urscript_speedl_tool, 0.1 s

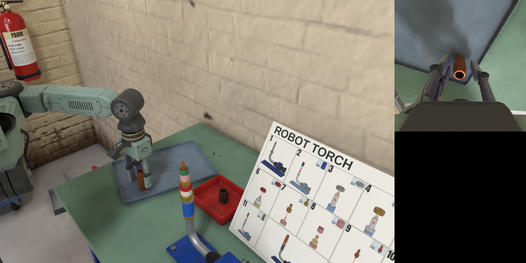R -208 629 802, 0 100 0, 70 0 -71, 45. Base. Camera 673, -3 51 86, 100 7 0

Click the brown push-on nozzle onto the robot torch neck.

speedl(in_tool([0.000, 0.000, 0.000, 0.00, 0.00, 0.00]), a=5)
rq_move(222)
set_base([0.000, 0.000, 0.00])
